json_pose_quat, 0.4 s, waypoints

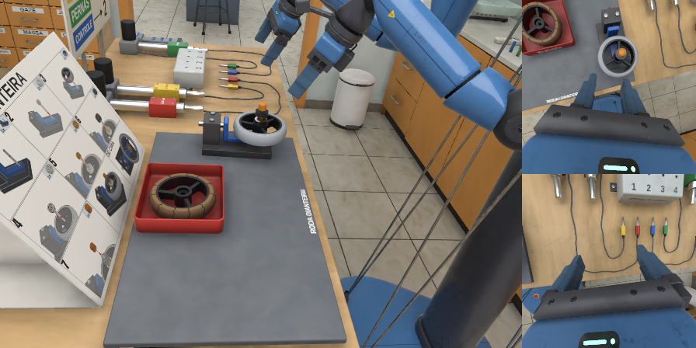R 473 -430 162, 40 -22 -89, 10 -96 28, 94. L 436 -103 204, 41 -19 -89, -42 -91 0, 44. Camera 617 651 532, -13 -80 -59, -99 9 10
{"right": {"position": [0.473, -0.430, 0.162], "rotation": [0.127, 0.969, 0.077, 0.195], "gripper": 0.094}, "left": {"position": [0.436, -0.103, 0.204], "rotation": [0.050, 0.950, -0.207, 0.228], "gripper": 0.044}}

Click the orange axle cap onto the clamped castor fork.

{"right": {"position": [0.474, -0.431, 0.162]}, "left": {"position": [0.418, -0.088, 0.209], "rotation": [0.050, 0.951, -0.207, 0.224]}}
